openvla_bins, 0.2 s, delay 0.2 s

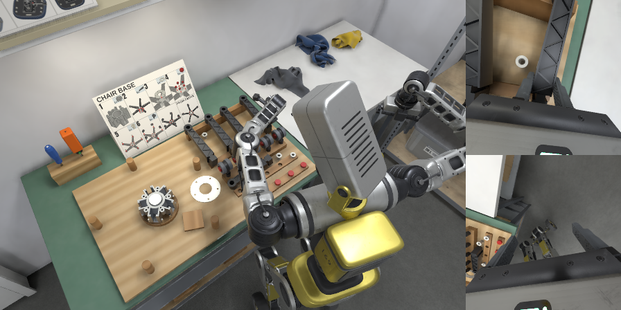R 582 -107 1137, 0 58 81, 96 23 -17, 110. L 134 -156 1407, -19 22 96, 81 -52 28, 37. Base. Camera 1124, -1 -58 -81

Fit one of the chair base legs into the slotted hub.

128 128 128 128 128 128 255 122 121 111 127 127 125 0 128 128 128
